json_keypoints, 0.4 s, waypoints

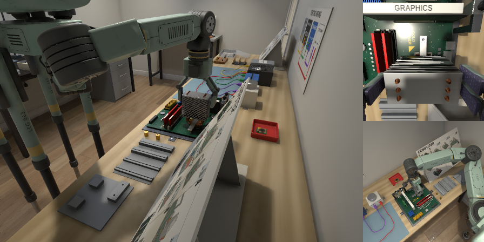R 637 133 116, 0 0 -100, 100 -1 0, 108. Base. Camera 824 -479 410, -32 80 -51, 93 37 1
{"arm": {"points": [636.7, 133.5, 236.1, 573.3, 133.4, 115.8, 700.9, 132.6, 116.3]}, "base": [0.0, 0.0, 0.000]}

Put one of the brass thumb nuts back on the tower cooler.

{"arm": {"points": [632.0, 129.7, 284.7, 588.5, 129.5, 164.6, 676.1, 129.6, 164.8]}, "base": [-0.3, -0.1, 0.000]}
